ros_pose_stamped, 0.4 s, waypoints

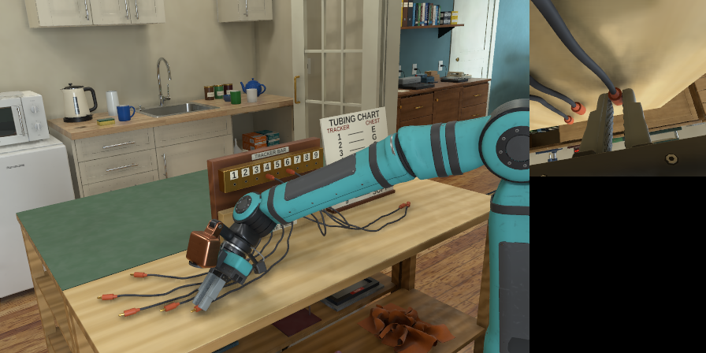R 642 -236 22, 61 42 -67, -57 82 0, 12. Base. Camera 610 638 568, -13 -95 -30, -99 14 -4
pose: {position: {x: 0.6418, y: -0.2362, z: 0.0217}, orientation: {x: -0.273, y: 0.872, z: 0.121, w: 0.388}}
gripper: {position: 0.0117}
base: {forward: 0.0000, left: 0.0000, turn_left: 0.000}

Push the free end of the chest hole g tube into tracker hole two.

pose: {position: {x: 0.6028, y: -0.2816, z: 0.1311}, orientation: {x: -0.061, y: 0.912, z: 0.026, w: 0.405}}
gripper: {position: 0.0000}
base: {forward: 0.0000, left: 0.0001, turn_left: 0.000}
